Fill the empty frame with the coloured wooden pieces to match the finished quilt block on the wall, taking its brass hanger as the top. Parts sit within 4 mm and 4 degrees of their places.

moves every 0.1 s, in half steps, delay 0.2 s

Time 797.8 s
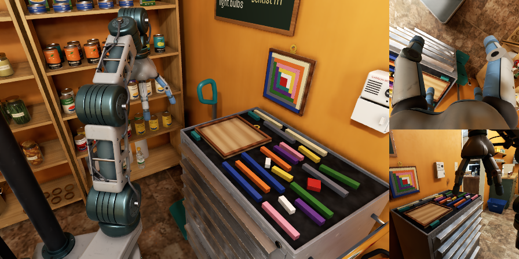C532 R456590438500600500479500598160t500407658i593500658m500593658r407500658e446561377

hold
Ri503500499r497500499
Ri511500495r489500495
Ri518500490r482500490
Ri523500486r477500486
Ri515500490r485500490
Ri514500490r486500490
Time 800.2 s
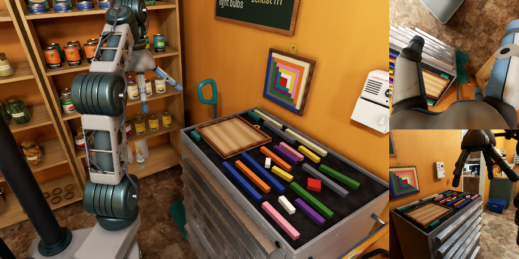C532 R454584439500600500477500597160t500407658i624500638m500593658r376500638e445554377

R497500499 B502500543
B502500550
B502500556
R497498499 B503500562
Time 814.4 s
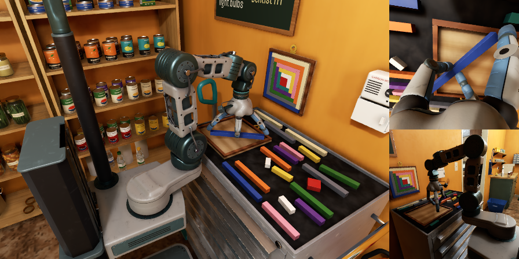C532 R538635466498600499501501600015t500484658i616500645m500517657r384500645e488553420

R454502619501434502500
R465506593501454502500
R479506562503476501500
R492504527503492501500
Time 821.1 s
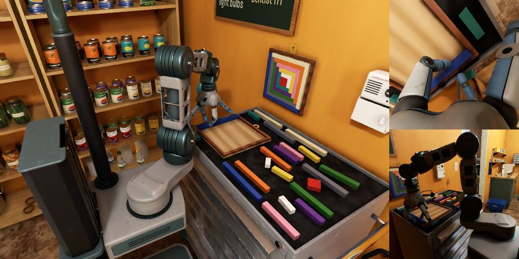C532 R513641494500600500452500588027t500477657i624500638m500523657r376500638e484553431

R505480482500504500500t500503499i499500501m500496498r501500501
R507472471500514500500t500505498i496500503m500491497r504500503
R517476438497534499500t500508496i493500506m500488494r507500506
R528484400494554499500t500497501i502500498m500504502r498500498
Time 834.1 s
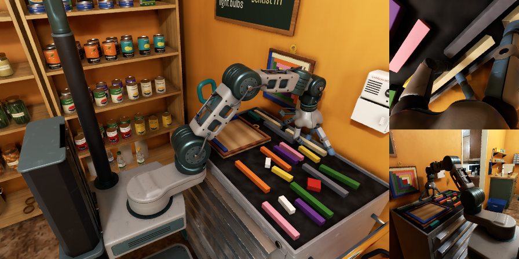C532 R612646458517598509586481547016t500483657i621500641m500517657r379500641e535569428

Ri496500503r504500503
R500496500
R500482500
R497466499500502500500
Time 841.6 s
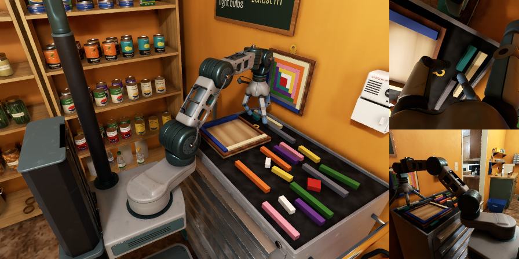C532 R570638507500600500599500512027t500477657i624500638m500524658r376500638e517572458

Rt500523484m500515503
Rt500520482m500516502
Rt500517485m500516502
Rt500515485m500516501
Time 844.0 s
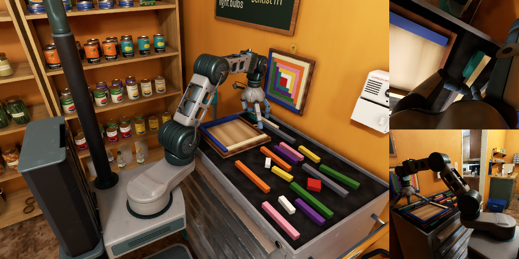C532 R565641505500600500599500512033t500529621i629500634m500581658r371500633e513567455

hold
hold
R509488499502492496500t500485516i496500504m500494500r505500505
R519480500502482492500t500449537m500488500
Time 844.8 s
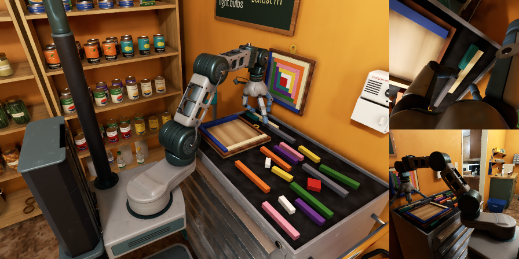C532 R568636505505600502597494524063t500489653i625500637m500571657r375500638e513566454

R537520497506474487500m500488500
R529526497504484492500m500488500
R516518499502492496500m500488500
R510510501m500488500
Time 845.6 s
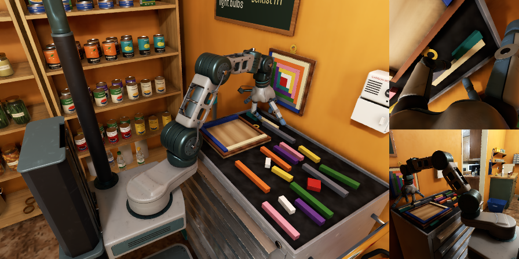C532 R579640504517598510585480548043t500478658i624500638m500540658r376500638e515566450

hold
Rt500506498i498500502m500493497r502500501
Rt500500499i499500500m500497500r500500499
Rt500503498i499500501m500493497r501500500
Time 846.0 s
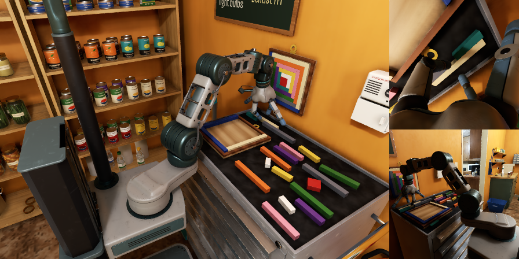C532 R579640504517598510586481548029t500478658i624500638m500526658r376500638e515566450

Rt500507496i496500504m500486494r503500502
Rt500512494i493500506m500480490r504500504
Rt500509496m500486493r506500505
Rt500491505i504500496m500510506r499500500
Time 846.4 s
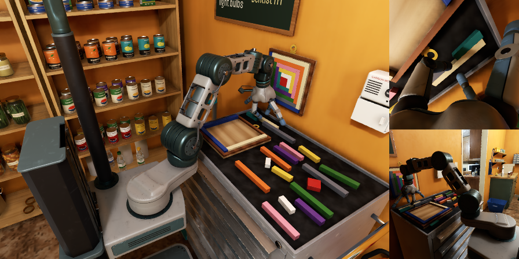C532 R579640504516598510586481548012t500485654i621500641m500516653r378500639e515566450

R502500499t500488506r497500498
Rm500513507r496500497
Rr497500497
hold
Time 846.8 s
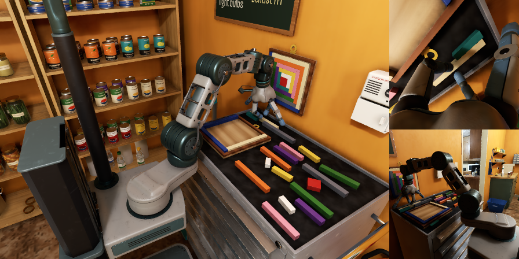C532 R579640504516598510586481548016t500482656i621500640m500516655r379500641e515566450

hold
R500510500
R503522501
R504526502
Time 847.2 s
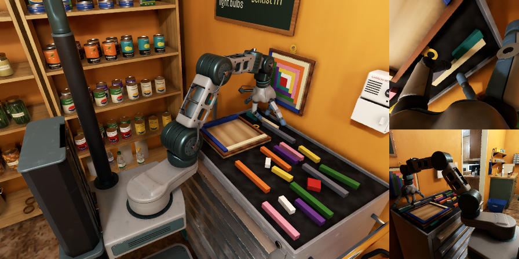C532 R579640504517598510586481548024t500478657i624500638m500522657r376500638e515566451

R504524502
R503516501
hold
hold
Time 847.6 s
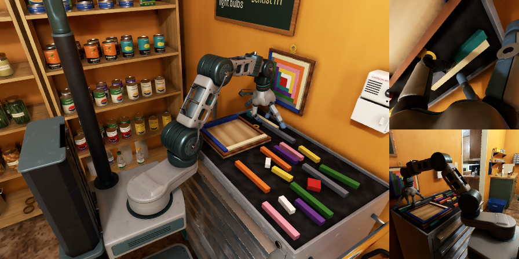C532 R580645504516598509586481548024t500478657i624500638m500522657r376500638e516567451

hold
R500500500
Rt500504500m500495500
hold
Rt500504500
Rt500500499m500499499
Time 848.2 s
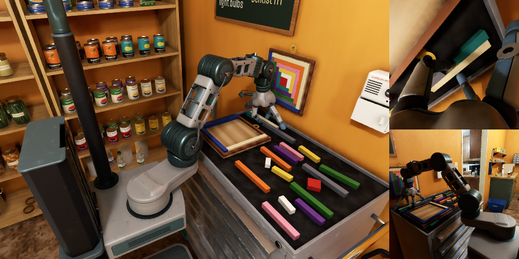C532 R580646504516598510586481548020t500481657i624500638m500520657r376500638e516567451

Rt500501499i497500503m500498498r502500502
Rt500502499m500496498r503500503
Ri495500504r503500503
Ri494500505r505500504
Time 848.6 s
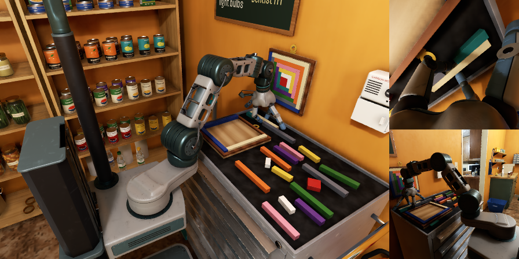C532 R580646504516598510586481548017t500482657i623500639m500518657r377500639e516567451

Rr506500505
Ri496500503
hold
R497488499
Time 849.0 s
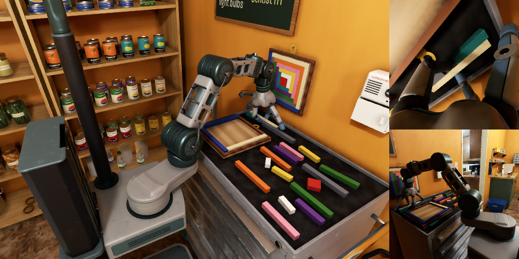C532 R580646504516598510586481548015t500483657i617500644m500517657r382500643e516567451

R492470496
R476456485498500501500
R450452468498500504500
R428462449491502511500
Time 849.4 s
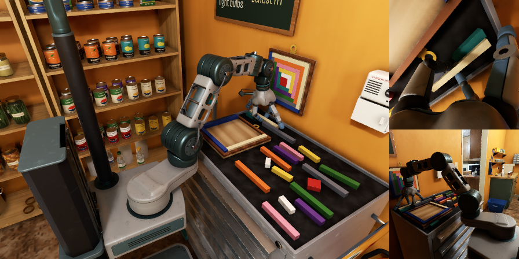C532 R579642504516598510586481548015t500483657i615500645m500517657r384500645e514565450

R413482430483504521500e454472473
R419498431481502522500e461480478
R436506446487502516500e470486479
R461508466492502510500
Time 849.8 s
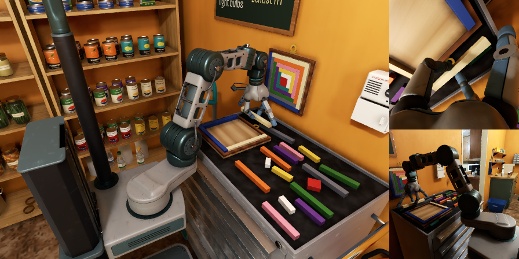C532 R563636492507600502588493548015t500483657i615500645m500517657r384500645e504558443

hold
R496502498
hold
hold
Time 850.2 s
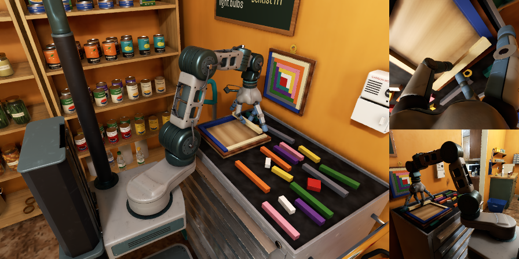C532 R556637486502600498588500547015t500483657i615500645m500517657r384500645e502557441

R500506500504502502500
R497512499505504504500
R497512499m500498500
R500512500503500501500
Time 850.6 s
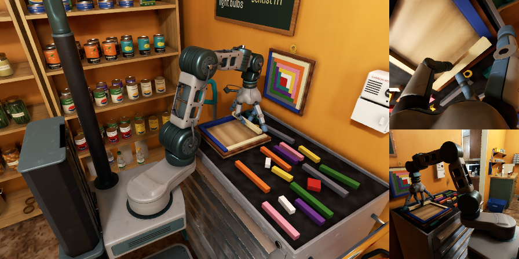C532 R556637486500600499589500546015t500483657i615500645m500517657r384500645e502557441

R501508497
R503502493
R502500496
R502502499
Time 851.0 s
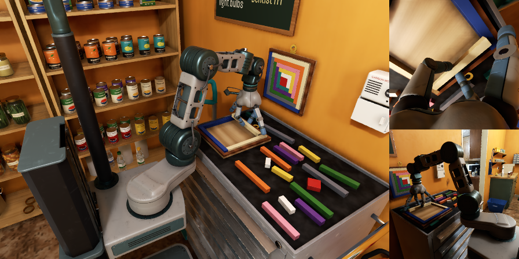C532 R555640486500600500589500546016t500483657i615500645m500517658r384500645e502557440

R500512500497500499500
R500520500496500498500
R498518501496500498500
R498512501496500498500
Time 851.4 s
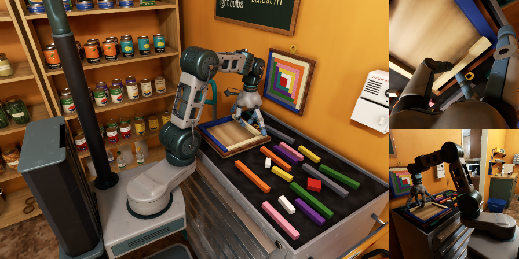C532 R556641486500600499589500546015t500483657i615500645m500517658r384500645e503557441

hold
hold
hold
R500500500t500501500m500499499
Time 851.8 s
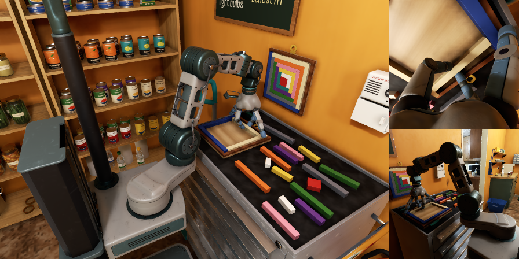C532 R556643486501600497589500546015t500483657i616500645m500517658r384500645e503558442

R500496500503502501500t500501500m500501500
R500492500t500498500m500502500
R501488497503502501500t500495500m500504500
R504490499503502501500t500495500m500504500
R509496503i503500498m500504500r497500498
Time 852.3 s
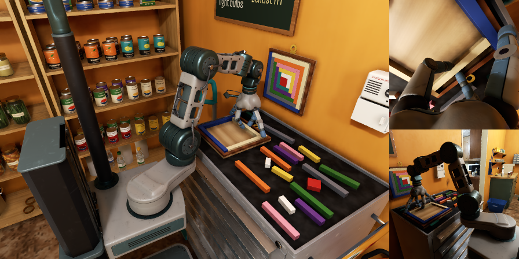C532 R555642486501600499589500545019t500481657i615500645m500519658r384500645e502557441

R518500510t500498500i506500496m500503500r494500495
R524500515i507500495r494500495
R527502516i505500496r495500496
R523502513
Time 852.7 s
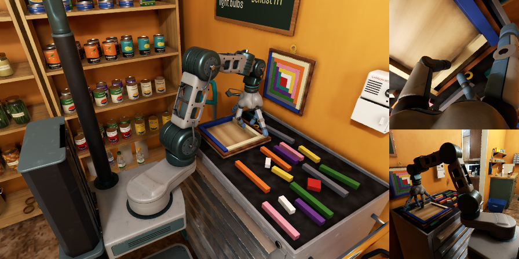C532 R559641488500600500590500544027t500477657i621500641m500523658r380500641e505559442

R514502507
hold
R501500502
hold
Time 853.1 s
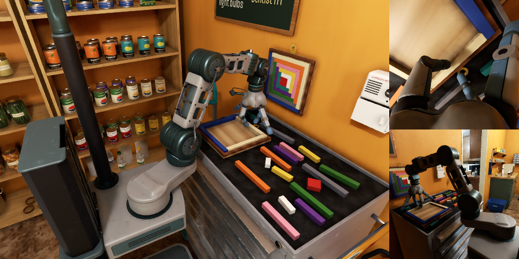C532 R562642489500600500590500544029t500476657i623500639m500524658r377500639e508560444

R500500500t500501501
R496500498
R495496496
R499482496t500501500
R510470493500498500500t500500499
R543472479500492500500i501500499
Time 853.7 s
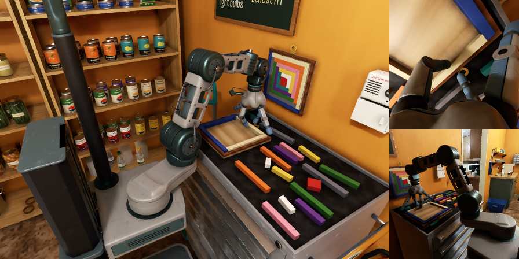C532 R561641489501600500590500545028t500477658i623500639m500524658r377500639e507560443

R579482464501486502500r499500499
R603500453501484502500
R605514452500484500500
R579524464500488500500
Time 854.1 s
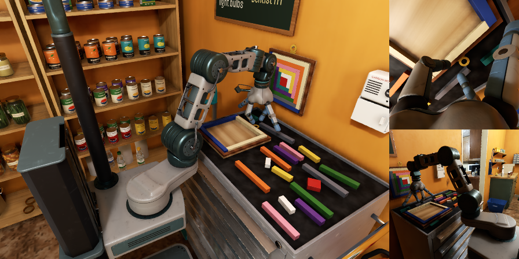C532 R573636484500600500586500551028t500477657i623500639m500524658r377500639e517563441

R546528479500494500500
R519518490
hold
R500500500
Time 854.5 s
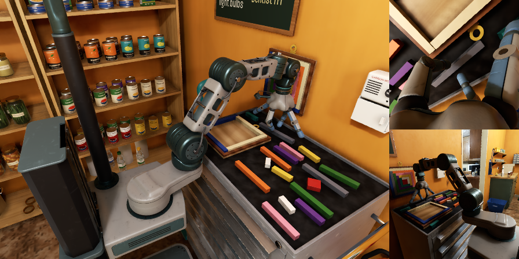C532 R588641477499600500582501557028t500477657i623500639m500524658r376500638e526567440

hold
R500502500t500504500m500495500
R500510500
R500520500t500504500m500495500
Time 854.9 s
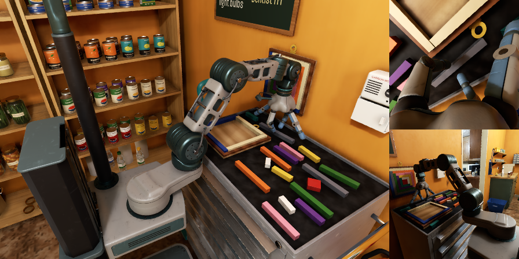C532 R588641477500600500582500557028t500477657i624500639m500523658r376500638e526567440

R500522500t500505500m500495500
R500516500m500496500
R500508500t500502499i499500501m500496498r501500501
Ri498500502r502500502
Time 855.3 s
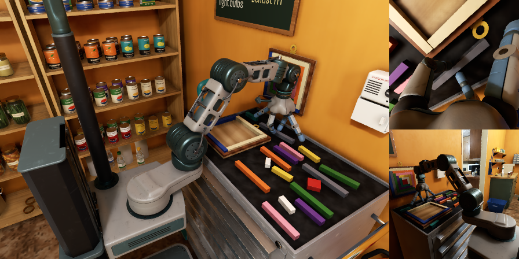C532 R588645477500600500582500557016t500483657i624500639m500518658r376500638e527568440

Rt500502499i497500503m500495498r503500503
Ri497500503r503500503
hold
hold
